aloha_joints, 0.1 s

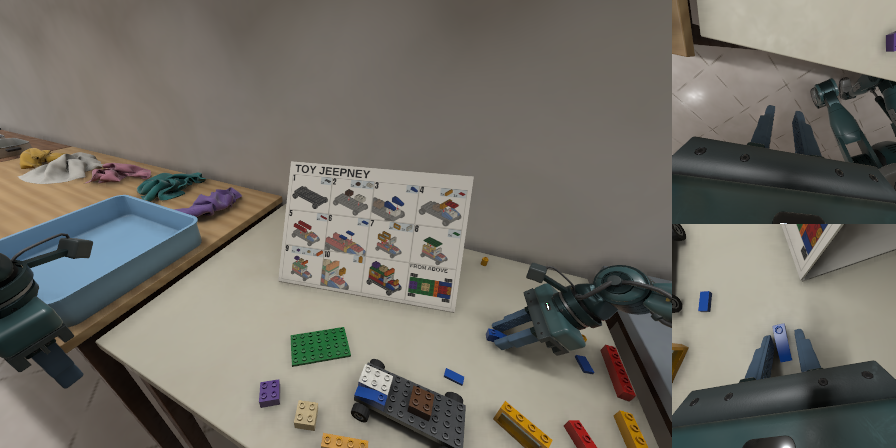R joints 77 83 -99 98 -59 49 -69, 429 -364 16, 25 53 -81, 92 -40 2, 30. L joints 113 80 -106 127 97 -93 14, 341 326 149, 0 0 -100, -53 -85 0, 26. Torso joints 289. Base. Camera 119 -7 489, 84 -7 -53, -8 -100 0
[1.976, 1.393, -1.850, 2.213, 1.700, -1.621, 0.253, 0.24, 1.340, 1.449, -1.731, 1.719, -1.038, 0.847, -1.212, 0.27, 0.289, 0.000, 0.000, 0.000]

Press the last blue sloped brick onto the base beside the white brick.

[1.976, 1.392, -1.850, 2.213, 1.701, -1.621, 0.253, 0.24, 1.337, 1.449, -1.735, 1.722, -1.041, 0.847, -1.209, 0.28, 0.289, 0.000, 0.000, 0.000]
